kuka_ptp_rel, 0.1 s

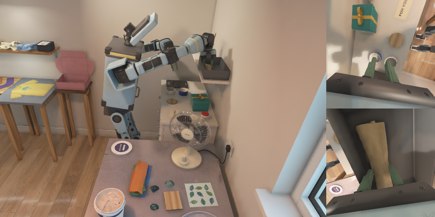R joints 121 -5 -96 27 -78 99 -57, 604 -57 524, 17 -1 -99, 99 -2 17, 44. L joints 90 56 -66 132 -98 92 -19, 384 203 385, 33 -16 -93, -94 1 -34, 26. Torso joints 516. Base. Camera 209 -1695 1129, 4 85 -52, 100 -1 6

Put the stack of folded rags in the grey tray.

R: PTP_REL {A1 0.96, A2 1.76, A3 0.22, A4 3.76, A5 -0.15, A6 -0.87, A7 2.02}
L: PTP_REL {A1 0.02, A2 -0.06, A3 0.00, A4 0.02, A5 0.00, A6 0.04, A7 0.06}
